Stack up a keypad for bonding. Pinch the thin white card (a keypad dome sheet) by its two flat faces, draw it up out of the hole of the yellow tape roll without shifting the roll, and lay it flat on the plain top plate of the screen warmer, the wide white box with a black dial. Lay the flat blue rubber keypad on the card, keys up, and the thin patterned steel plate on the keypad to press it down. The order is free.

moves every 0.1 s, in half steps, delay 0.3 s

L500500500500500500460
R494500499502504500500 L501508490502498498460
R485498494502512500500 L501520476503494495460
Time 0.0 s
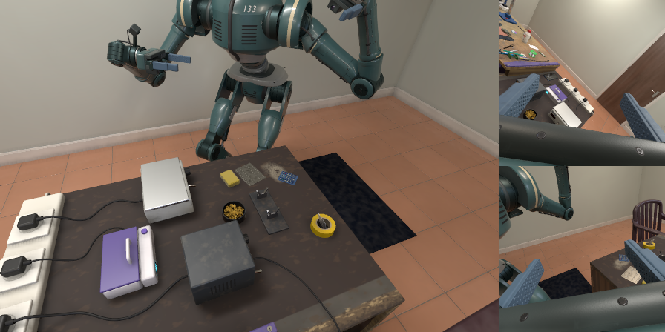C542 R450575459599507487488486402110e396613528 L542522422434507425429461559110e604590464

R474498489504520501500 L500538456507490493460
R462498487508528501500 L501556437509486491460
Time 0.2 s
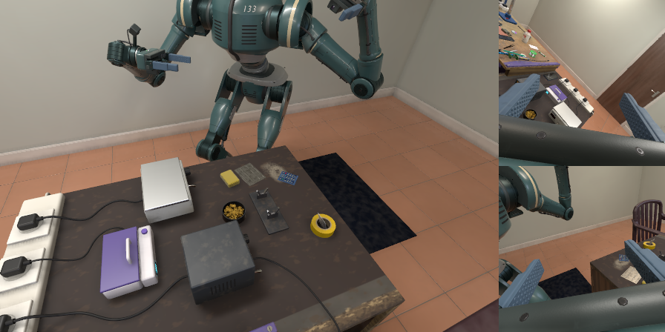C542 R450575459599507486487486402110e396613528 L542523421435507425429461558099e604590464

R453496484510534501500 L503568423511484488463
R451496483510538503500 L503572419512482486500
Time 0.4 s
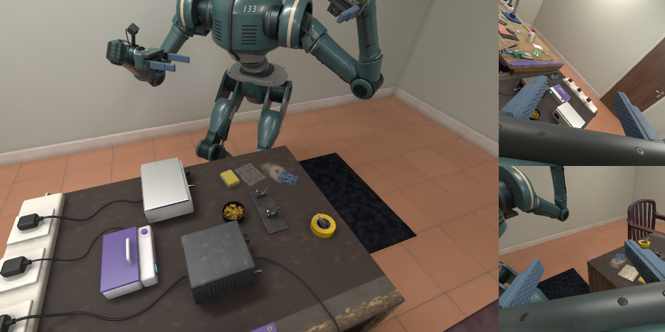C542 R448575458598507481483487402110e396613529 L542525418437509423427461556086e604590465

R451496483510538503500 L503572419512480486500
R449498485510536501500 L503572421512480488500
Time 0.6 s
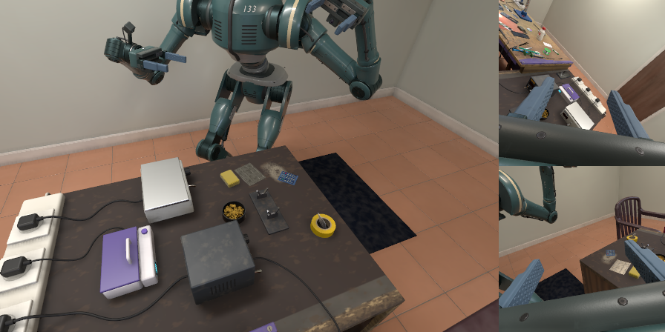C542 R444575456595509471472490405110e394613533 L542532410441515420422462550068e604592466

R447502485508536501500 L501578423512480486500
R445506483508536501500 L500582429514480486500
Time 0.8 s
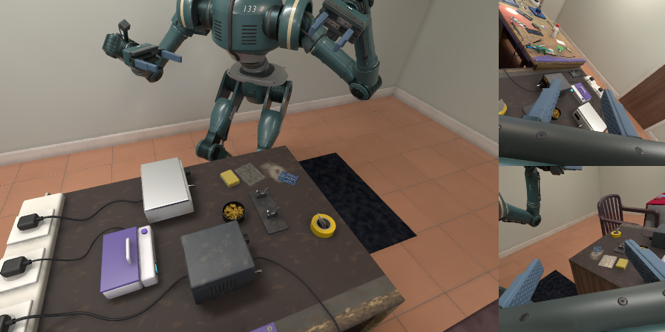C542 R438574454590511458458493409110e392612537 L542539401448521417417464543050e604592467

R452508486508530501500 L499588437514478486500e509474493
R464508491506520501500 L499590446514478484500
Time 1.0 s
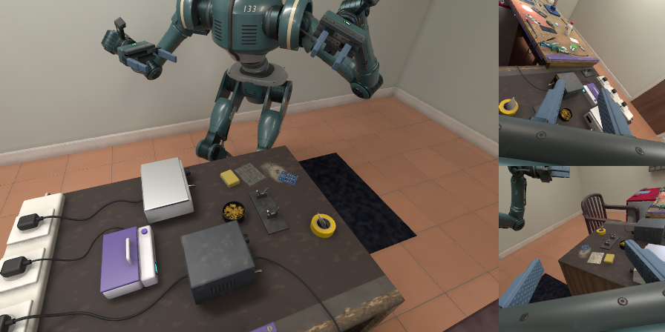C542 R431574452581514444443497418110e389611544 L542550390457529414412467533044e606591467

R481506495504512501500 L497594452514478484500
R494504497 L496596454514478484500
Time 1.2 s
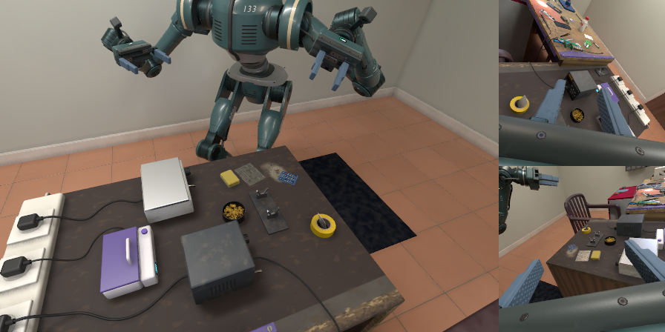C542 R426575451574516435434499425110e387610547 L542559383466536413408470524044e607588467

L497596460516476484500
R500500500 L497598466518476483500
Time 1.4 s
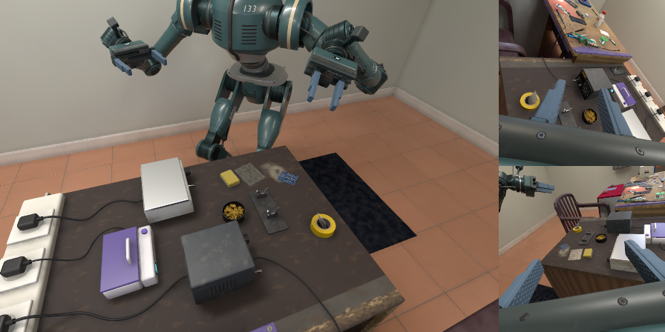C542 R424576450571517432431500428110e387610549 L542567379473541413405474517044e607587466

L500596474518476481500
L504592483516474482500
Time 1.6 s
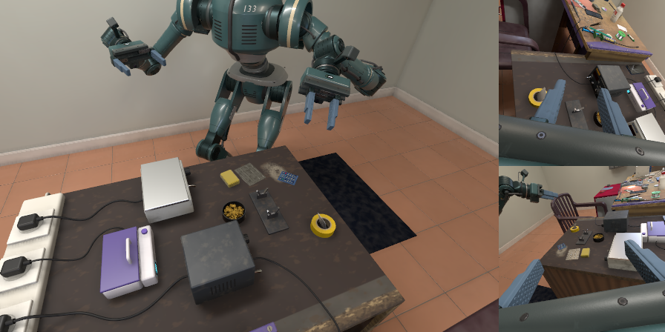C542 R423576450570518431430500429110e387609549 L542580373486549414402480504044e602588461

L505590489516474482500
L505588493518476481500e466508474
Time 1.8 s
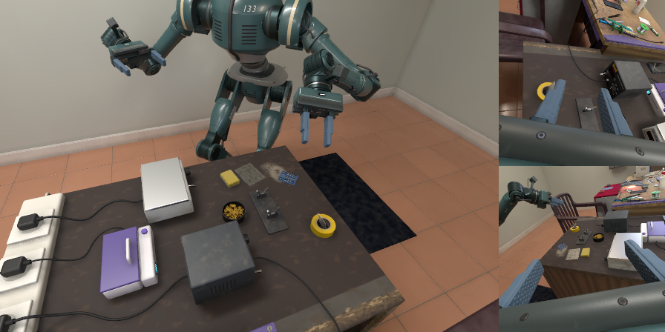C542 R423576450570518431430500429110e387609549 L542588370494554416401485497044e600590459

L510582484518476483500e477480465
L516574468514476484500e474470459
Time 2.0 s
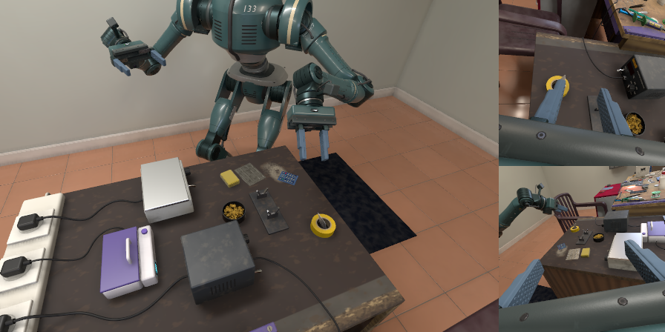C542 R423576450570518431430500429110e387609549 L543598368507558419401492486044e595594457

L517558461510482486500e471478466
L511540466509490491500e474488475
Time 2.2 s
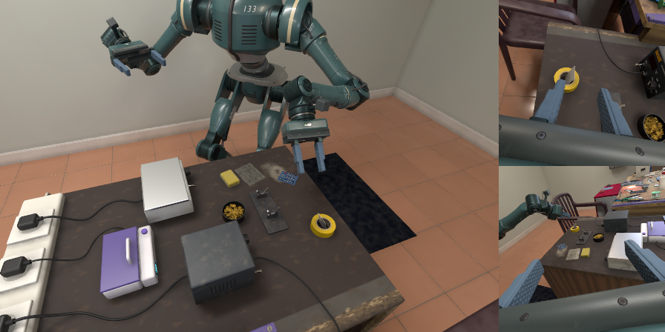C542 R423576450570518431430500428110e387609549 L544610366521564426403502474044e589594452

L507522479505496495500e484496486
L503508492502498500500
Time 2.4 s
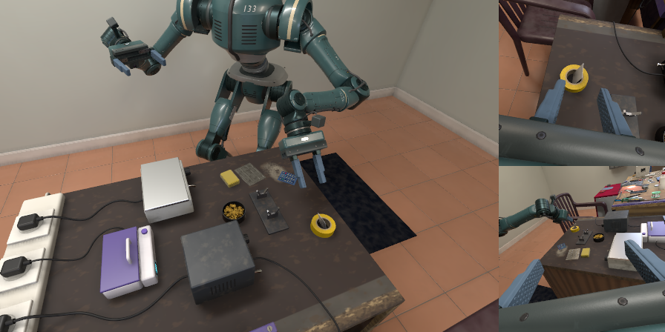C542 R423576450570518431430500428110e387609549 L546615363529565430405507468044e588592450

hold
hold
